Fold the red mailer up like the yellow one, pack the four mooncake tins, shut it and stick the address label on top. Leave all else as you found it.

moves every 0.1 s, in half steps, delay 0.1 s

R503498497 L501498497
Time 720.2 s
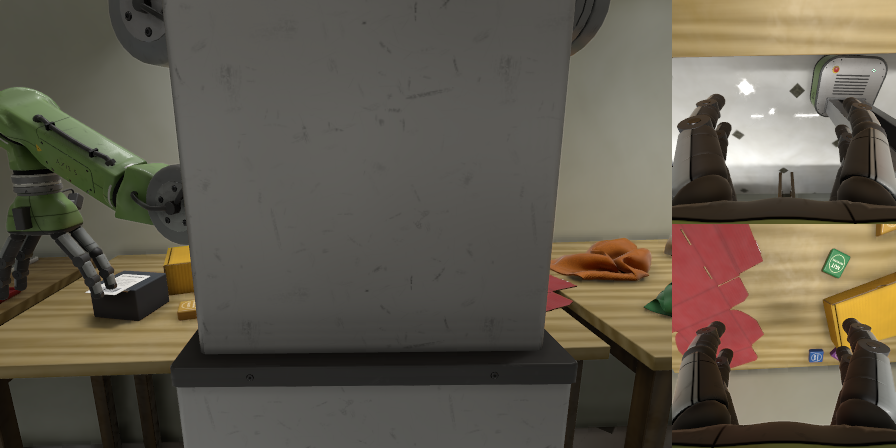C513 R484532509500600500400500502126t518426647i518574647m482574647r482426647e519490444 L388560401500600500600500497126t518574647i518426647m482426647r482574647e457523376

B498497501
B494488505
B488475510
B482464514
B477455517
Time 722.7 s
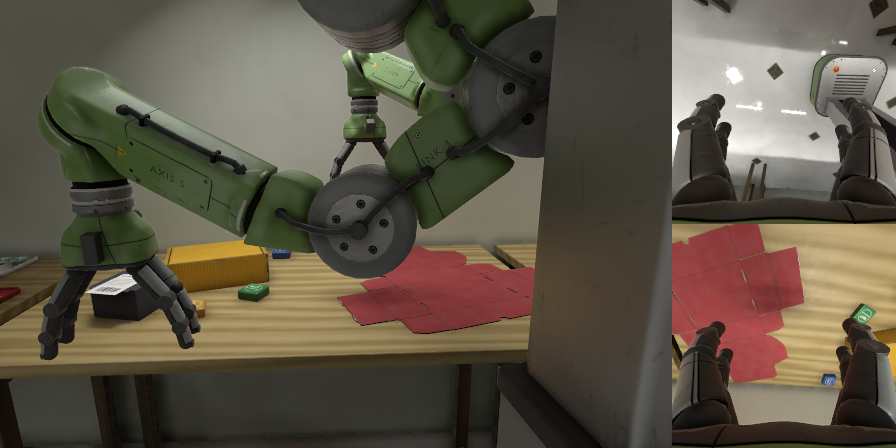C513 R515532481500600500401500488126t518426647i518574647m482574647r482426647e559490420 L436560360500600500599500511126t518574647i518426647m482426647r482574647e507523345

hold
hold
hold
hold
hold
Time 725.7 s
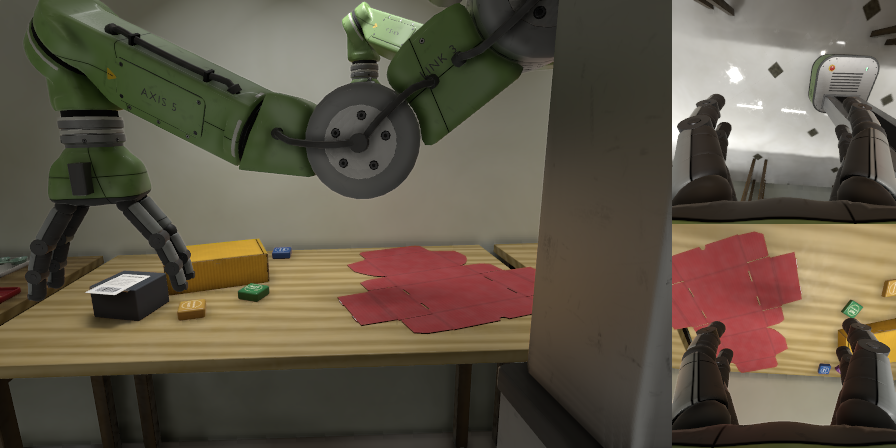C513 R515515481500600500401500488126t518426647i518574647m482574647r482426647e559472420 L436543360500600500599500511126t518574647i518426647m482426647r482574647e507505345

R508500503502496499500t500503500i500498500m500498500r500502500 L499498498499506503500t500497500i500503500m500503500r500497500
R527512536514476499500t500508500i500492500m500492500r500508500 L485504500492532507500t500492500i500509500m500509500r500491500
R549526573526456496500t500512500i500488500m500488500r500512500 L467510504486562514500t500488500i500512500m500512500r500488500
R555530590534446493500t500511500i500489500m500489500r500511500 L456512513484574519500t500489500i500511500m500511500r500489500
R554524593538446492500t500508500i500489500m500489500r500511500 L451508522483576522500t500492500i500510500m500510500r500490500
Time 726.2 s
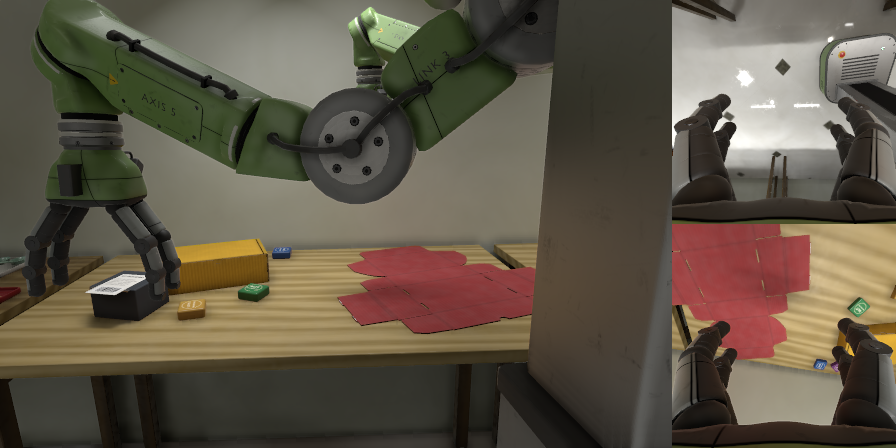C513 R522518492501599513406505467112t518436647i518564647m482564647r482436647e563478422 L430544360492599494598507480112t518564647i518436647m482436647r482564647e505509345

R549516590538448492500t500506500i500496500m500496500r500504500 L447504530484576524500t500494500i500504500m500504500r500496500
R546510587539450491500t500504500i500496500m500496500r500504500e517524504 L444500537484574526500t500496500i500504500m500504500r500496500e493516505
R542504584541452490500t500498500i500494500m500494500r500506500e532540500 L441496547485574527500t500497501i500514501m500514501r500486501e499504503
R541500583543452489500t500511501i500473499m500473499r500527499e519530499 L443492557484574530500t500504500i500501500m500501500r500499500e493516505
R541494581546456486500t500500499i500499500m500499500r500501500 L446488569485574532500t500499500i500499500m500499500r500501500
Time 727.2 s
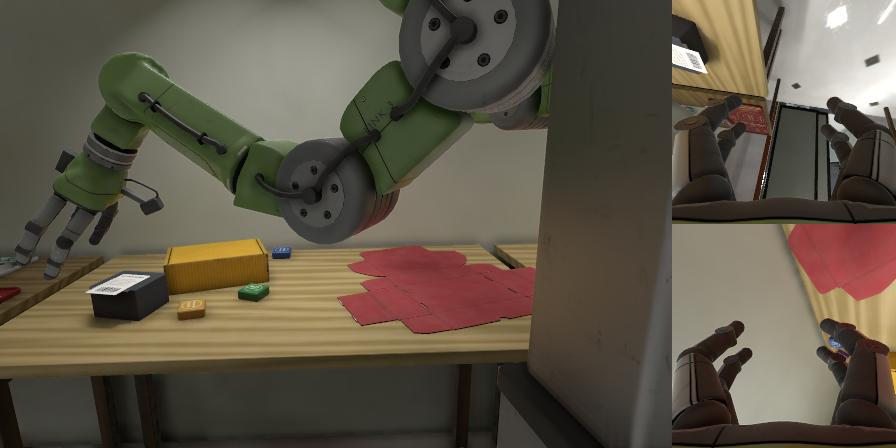C513 R544517539487564575465568436091t518446647i518553647m482553647r482447647e580496421 L399539396437577515490511401095t518556647i518445647m482445647r482555647e500518349

R560452547553480466500 L485450620492564550500
R568446540553484460500 L493444619492560555500e499508507
R566446530551488456500 L498438604485552560500
R562442521551492454500 L500432586481544566500
R556442512550494452500 L508428579478540569500
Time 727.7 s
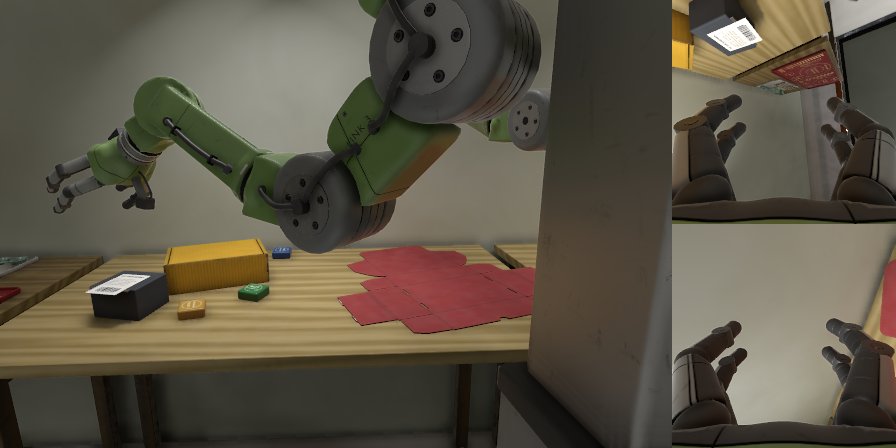C513 R559502551489528595505596473095t518445647i518555647m482555647r482445647e588503418 L395524428423545545442478421095t518556647i518445647m482445647r482555647e499521352

R553442503549494450500 L518426577478536569500
R547444494548494448500 L529426579479532571500
R541446488545496452500 L539428577481530570500
R527462487533498463500 L539446555487522553500
R515476488520500475500 L531464535494514535500
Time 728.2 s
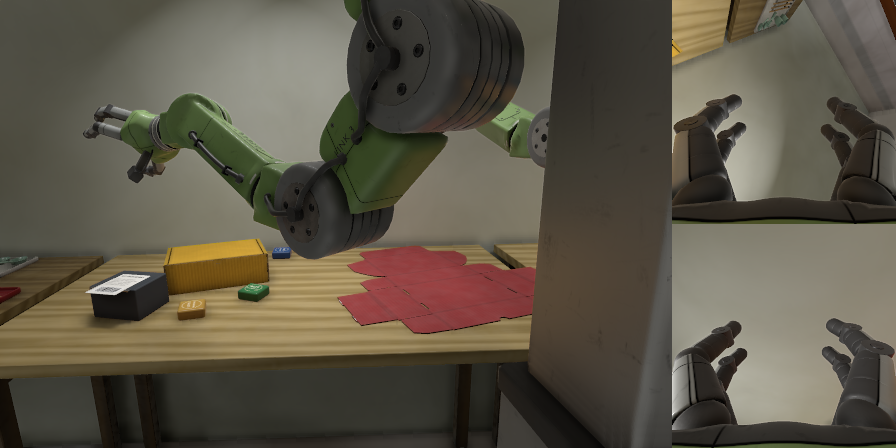C513 R571487551488491599548587514095t518445647i518555647m482555647r482445647e594509415 L402504450423506564452429449095t518556647i518445647m482445647r482555647e499522354

R511482489516500481500 L525474525496512527500
R511484489515500483500 L524476523495510526500
R510486492513500484500 L524476523496508523500
R510484492514500481500 L527474524496510523500
R508486488515500477500 L535472529495512530500
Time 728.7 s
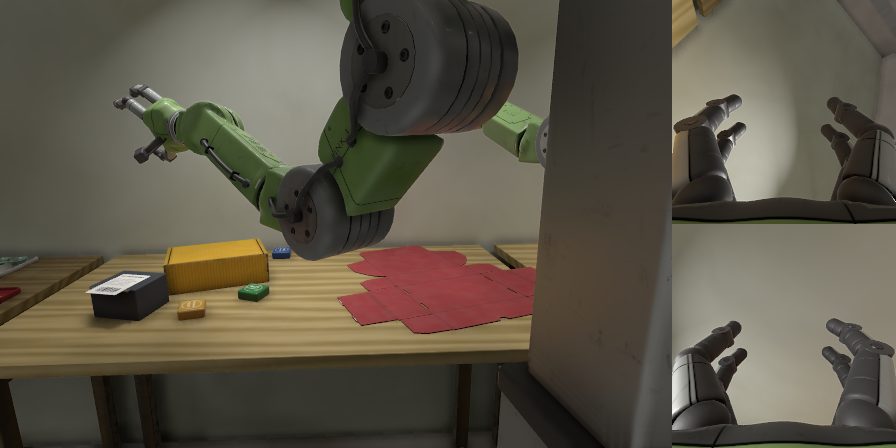C513 R574482549486479597563573525095t518445647i518555647m482555647r482445647e596509413 L408497458430491571467416456095t518556647i518445647m482445647r482555647e499523355

R507484486514502471500 L546466534494512539500
R507484484515502468500 L553464535493512542500
R504486483518500465500 L557464535491512547500
R499488481522502453500 L567468538484510558500
R493492477524504441500e509514496 L579470542479508571500e502464506
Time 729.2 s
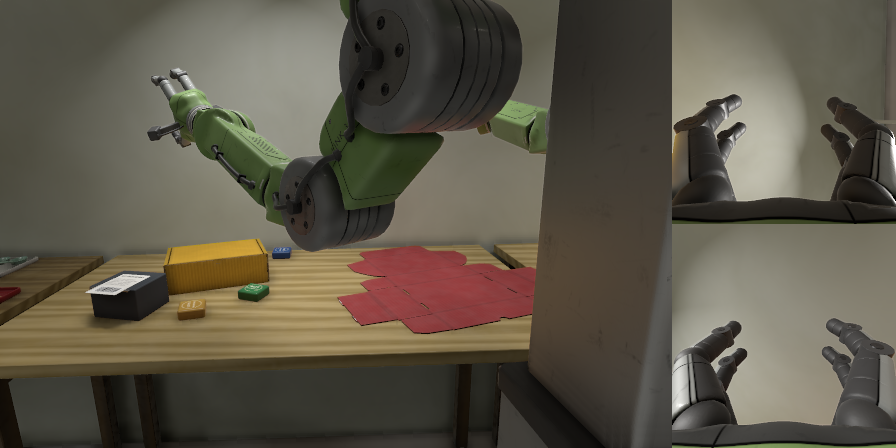C513 R574479546479470593582546533095t518445647i518555647m482555647r482445647e598502410 L422487468445472579499406466095t518556647i518445647m482445647r482555647e500515355

R486500475524502437500 L591480545476510576500e499498509
R480508476524500437500 L596490548476510576500e498502512
R474514474522498437500 L603498547476512576500e500494511
R474528472520498436500 L606512544476512576500
R474532474520498436500 L609522541476514576500
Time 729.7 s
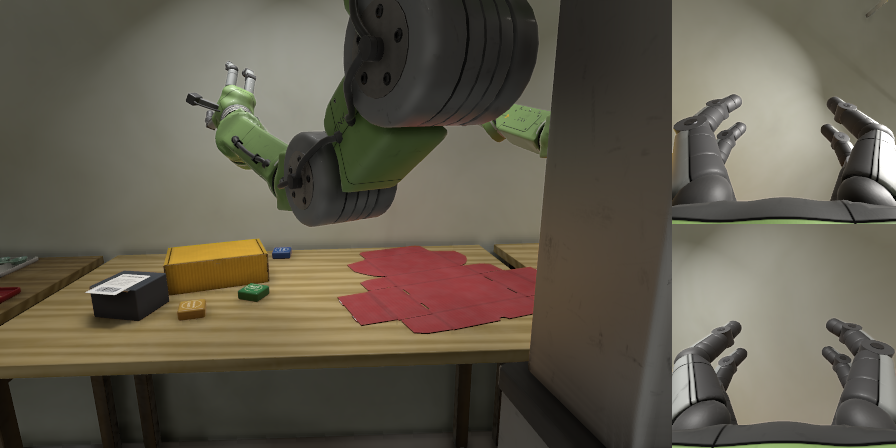C513 R568482538459469586591478535095t518445647i518555647m482555647r482445647e601503407 L451484482480463591566426485095t518556647i518445647m482445647r482555647e500515357

R476542473519496434500 L612534537479516577500
R477550475517494435500 L610544534479518577500
R479558474515492434500 L609556530478520575500
R484562472513490435500 L606564522480522575500
R487570468511488435500e506502498 L605572516480524575500e503490512
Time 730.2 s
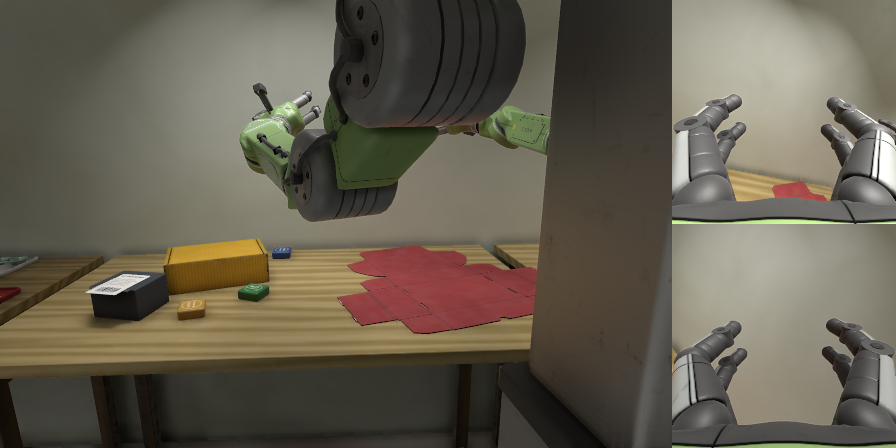C513 R561495532442485580562428532095t518445647i518555647m482555647r482445647e603505404 L479496491513478597596478482095t518556647i518445647m482445647r482555647e501514359

R492576464511486435500e507504491 L604578508482528574500e503490512
R498584462511484435500e504504494 L603586500484532573500e501494514
R506590461509482436500 L598594491484536573500
R512594459506480435500 L592596483485538571500
R519596456502478435500 L589598475486540568500
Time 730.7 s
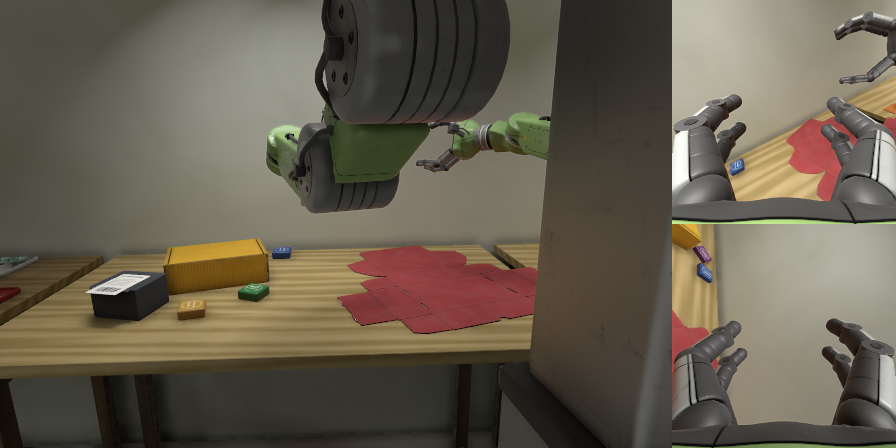C513 R560520522431517570504404528095t518445647i518555647m482555647r482445647e605507400 L508521492544514589581538454095t518556647i518445647m482445647r482555647e502513362

R526598451500476435500 L586598468485544566500
R531596447499474438500 L583596459487546565500
R534596444497472439500 L576594453487548565500
R538592440495472438500 L565592448487548563500
R543590435491470439500 L554588442488550561500
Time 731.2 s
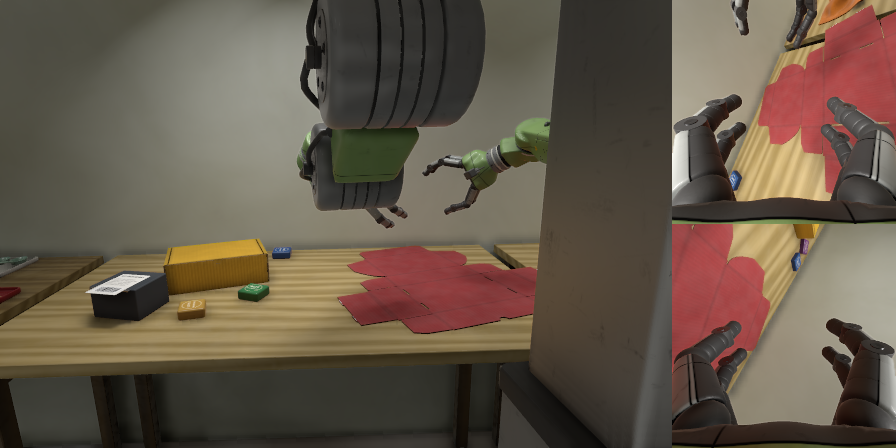C513 R569548508439558554443420520095t518445647i518555647m482555647r482445647e606509396 L531549481555555563520564426095t518556647i518445647m482445647r482555647e505513365

R550584431490466442500 L546582437489554558500
R555576427487464445500 L541574434487556555500
R558570419483462446500 L539564431488558552500
R563562415481460447500 L535558426488562550500
R569554412478458451500 L526548425487564548500
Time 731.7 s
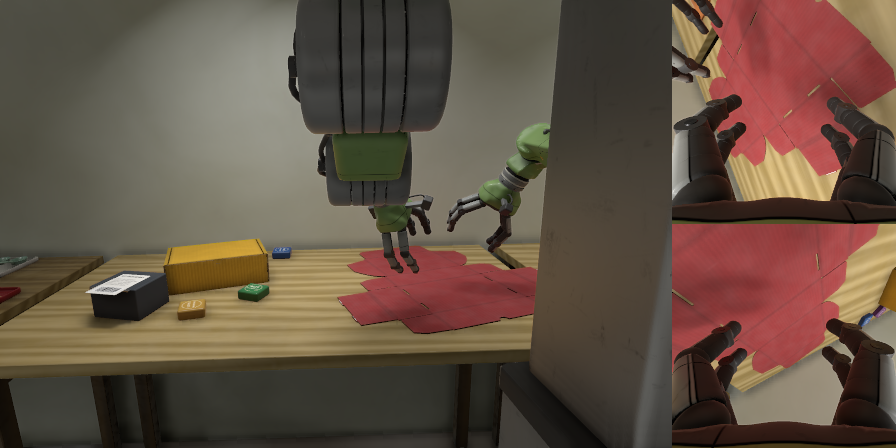C513 R585571487465589529407463501095t518445647i518555647m482555647r482445647e606510391 L542571462540587529448548429095t518556647i518445647m482445647r482555647e510512367

R574546410474458452500 L517542429486564546500
R580534410473458453500 L508534432486564546500
R572524422475462458500 L500526442488556539500
R541512456484480476500 L500512468494530522500
hold
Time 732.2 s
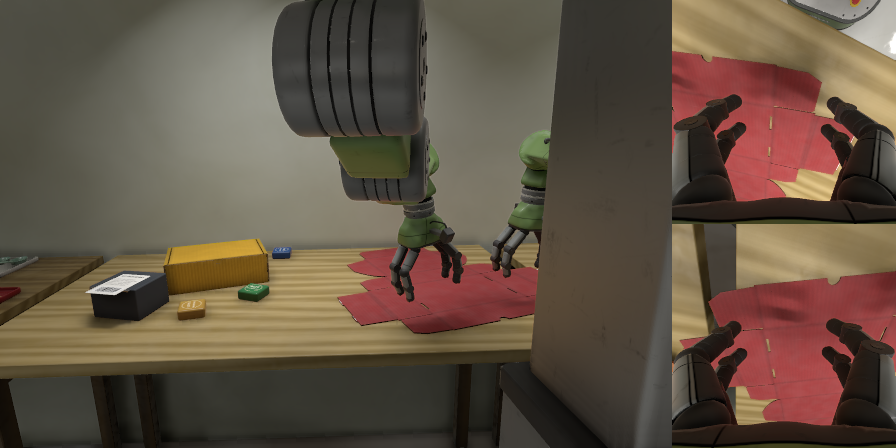C513 R606581465498600501405499469095t518445647i518555647m482555647r482445647e606511387 L545582444511599504406512468095t518556647i518445647m482445647r482555647e515512368

L499498498498500501500
hold
hold
hold
hold
